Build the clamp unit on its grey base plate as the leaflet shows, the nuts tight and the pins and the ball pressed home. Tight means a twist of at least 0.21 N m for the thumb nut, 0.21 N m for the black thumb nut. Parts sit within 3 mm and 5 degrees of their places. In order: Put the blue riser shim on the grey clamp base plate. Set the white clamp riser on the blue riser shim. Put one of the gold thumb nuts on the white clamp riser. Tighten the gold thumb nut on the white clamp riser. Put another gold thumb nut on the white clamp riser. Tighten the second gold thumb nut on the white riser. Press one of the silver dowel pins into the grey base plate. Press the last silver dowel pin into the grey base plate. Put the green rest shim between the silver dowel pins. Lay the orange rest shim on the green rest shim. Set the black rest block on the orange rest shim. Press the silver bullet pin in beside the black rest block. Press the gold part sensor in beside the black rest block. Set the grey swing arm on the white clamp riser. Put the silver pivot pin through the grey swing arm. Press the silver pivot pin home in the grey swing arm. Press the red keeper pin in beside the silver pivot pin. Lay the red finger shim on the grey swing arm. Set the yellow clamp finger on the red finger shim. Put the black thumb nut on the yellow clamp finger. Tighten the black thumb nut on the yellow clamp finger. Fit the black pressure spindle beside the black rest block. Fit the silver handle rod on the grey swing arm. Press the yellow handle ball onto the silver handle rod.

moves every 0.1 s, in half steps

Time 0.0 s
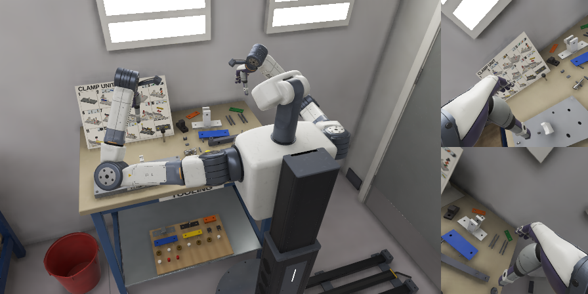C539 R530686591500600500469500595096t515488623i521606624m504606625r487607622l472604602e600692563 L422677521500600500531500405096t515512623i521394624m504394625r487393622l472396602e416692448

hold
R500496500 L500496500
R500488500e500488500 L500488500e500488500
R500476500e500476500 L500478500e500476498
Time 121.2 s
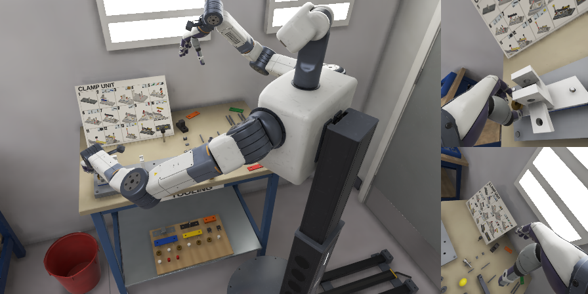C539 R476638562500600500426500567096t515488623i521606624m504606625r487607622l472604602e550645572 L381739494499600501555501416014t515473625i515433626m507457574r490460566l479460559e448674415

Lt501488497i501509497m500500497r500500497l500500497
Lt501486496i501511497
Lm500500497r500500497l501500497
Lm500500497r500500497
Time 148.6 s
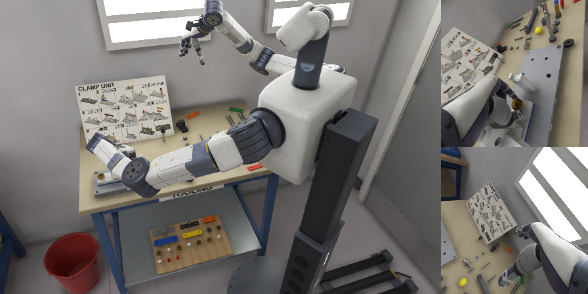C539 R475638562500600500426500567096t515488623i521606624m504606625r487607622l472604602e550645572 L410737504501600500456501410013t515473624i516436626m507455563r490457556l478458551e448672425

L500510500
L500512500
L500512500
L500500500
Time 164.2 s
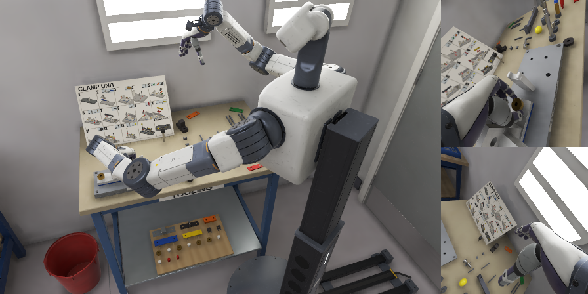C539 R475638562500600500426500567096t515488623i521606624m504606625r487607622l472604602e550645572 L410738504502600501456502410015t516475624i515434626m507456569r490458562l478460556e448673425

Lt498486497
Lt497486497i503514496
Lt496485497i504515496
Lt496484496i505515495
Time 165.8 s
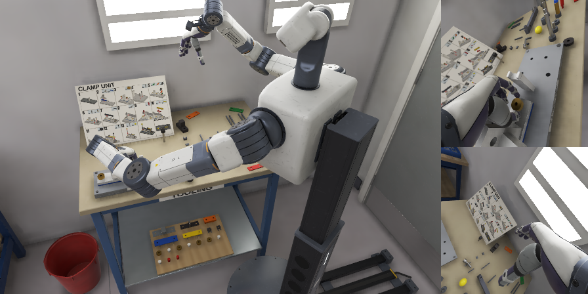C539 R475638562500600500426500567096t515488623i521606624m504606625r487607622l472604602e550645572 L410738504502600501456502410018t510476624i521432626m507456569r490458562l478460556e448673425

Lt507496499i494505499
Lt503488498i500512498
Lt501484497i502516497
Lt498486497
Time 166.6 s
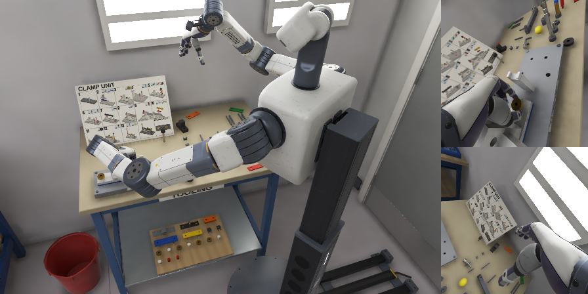C539 R476638562500600500426500567096t515488623i521606624m504606625r487607622l472604602e550645572 L410738504502600501456502410013t512474624i519436626m507456569r490458562l478460556e448673425

Lt497483497i504516495
Lt497482497i502517495
Lt499482497i500517495
Lt502482497i498517495
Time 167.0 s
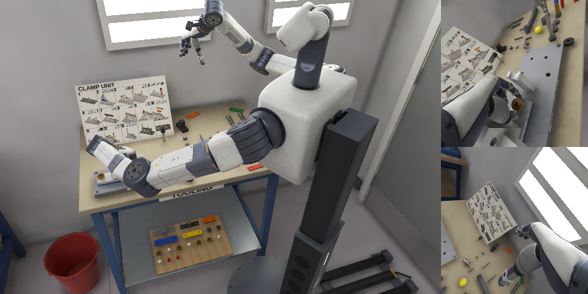C539 R475638562500600500426500567096t515488623i521606624m504606625r487607622l472604602e550645572 L410738504502600501456502410007t503469624i527439626m507456569r490458562l478460556e448673425

Lt497497500i503503500
Lt495501500i504500500
Lt496502500i503498499
Lt501505500i499495499
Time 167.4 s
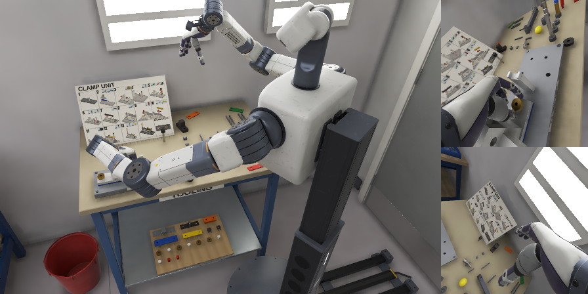C539 R475638562500600500426500567096t515488623i521606624m504606625r487607622l472604602e550645572 L410738504502600501456502410006t497468624i532440626m507456569r490458562l478460556e448673425

Lt509508500i491492500
Lt516509500i485492500
Lt516506500i485495500
Lt510499499i492502499
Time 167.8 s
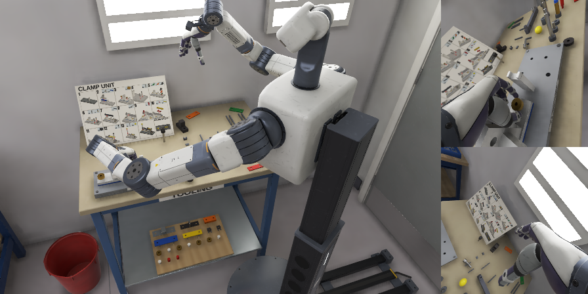C539 R475638562500600500426500567096t515488623i521606624m504606625r487607622l472604602e550645572 L410738504502600501456502410019t512477624i518431625m507456569r490458562l478460556e448673425

Lt504491499i498510499
Lt501485497i501515497
Lt498486497i502515497
Lt498486497
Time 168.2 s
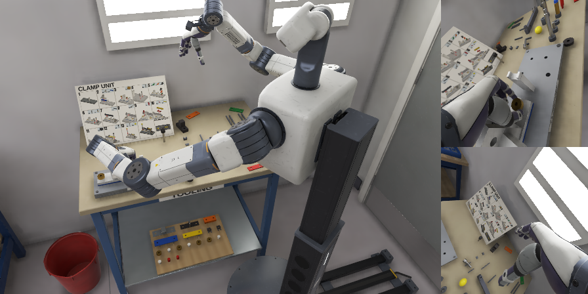C539 R475638562500600500426500567096t515488623i521606624m504606625r487607622l472604602e550645572 L410738504502600501456502410014t515474624i515435625m507456569r490458562l478460556e448673425

Lt497486497i503514496
Lt497485497i505514496
Lt496484497i505515496
Lt496483497i505516496
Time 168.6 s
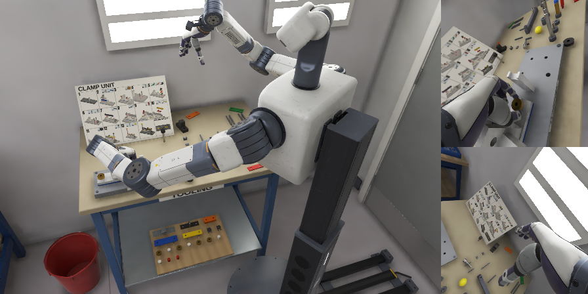C539 R475638562500600500426500567096t515488623i521606624m504606625r487607622l472604602e550645572 L410738504502600501456502410013t511473624i520436626m507456569r490458562l478460556e448673425

Lt497482497
Lt499482497i501517495
Lt501482497i499517495
Lt496496500i503504500
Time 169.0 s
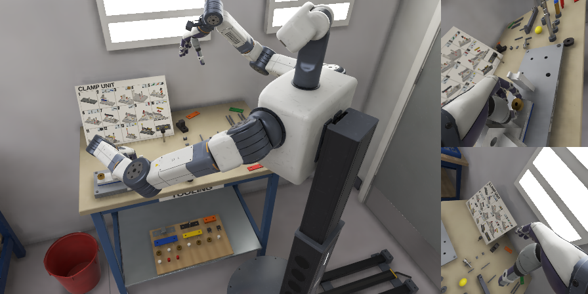C539 R476638562500600500426500567096t515488623i521606624m504606625r487607622l472604602e550645572 L410738504502600501456502410007t503469624i527439626m507456569r490458562l478460556e448673425

Lt496499500i504501500
Lt496502500i504499499
Lt499503500i501497499
Lt506507500i495493500
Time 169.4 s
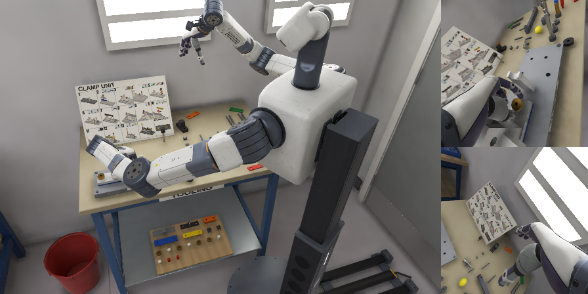C539 R475638562500600500426500567096t515488623i521606624m504606625r487607622l472604602e550645572 L410738504502600501456502410007t498469624i532439625m507456569r490458562l478460556e448673425

Lt513509500i487492500
Lt516507500i484494500
Lt512502500i489499500
Lt507494499i496506499
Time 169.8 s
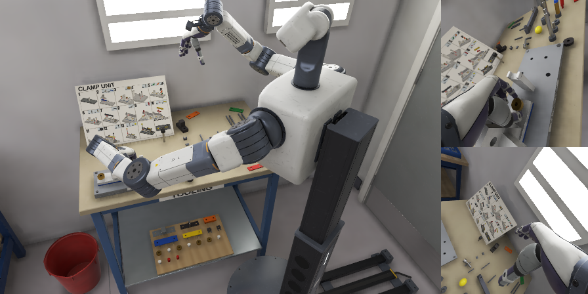C539 R475638562500600500426500567096t515488623i521606624m504606625r487607622l472604602e550645572 L410738504502600501456502410019t514477625i516431626m507456569r490458562l478460556e448673425

Lt503487497i501513497
Lt501485497i502515497
Lt498486497i502514497
Lt497486497
Lt496486497i503514496
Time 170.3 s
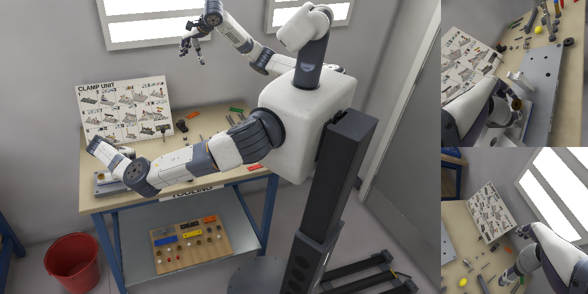C539 R475638562500600500426500567096t515488623i521606624m504606625r487607622l472604602e550645572 L410738504502600501456502410013t515474624i516435626m507456569r490458562l478460556e448673425

Lt496485496i504515495
Lt496484496i505515495
Lt497483497i504516496
Lt498482498i503516496
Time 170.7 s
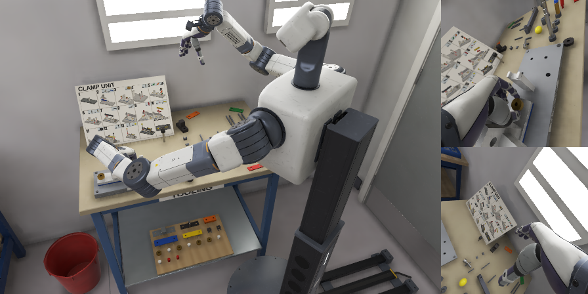C539 R475638562500600500426500567096t515488623i521606624m504606625r487607622l472604602e550645572 L410738504502600501456502410011t508472624i523437626m507456569r490458562l478460556e448673425

Lt500482498i500516496
Lt502482497i498516495
Lt496498499i503502499
Lt495501500i504499500
